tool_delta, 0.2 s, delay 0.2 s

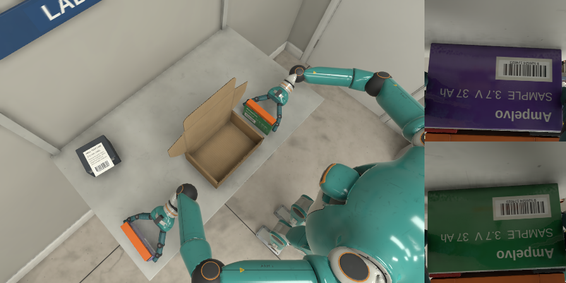R 229 943 494, -64 41 -65, 71 -1 -71, 126, tips 0 -85 140, 12 81 142, -12 84 140. L -222 943 6, -68 42 -60, 66 0 -75, 126, tips 0 81 141, 12 -81 142, -12 -83 141. Base. Camera 996, 2 93 37, 100 -3 0

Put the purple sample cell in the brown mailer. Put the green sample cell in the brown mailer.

R498499500500500500500t500532510i500475508m500475509 L499500500t500470509i500523507m500524508 B500500500
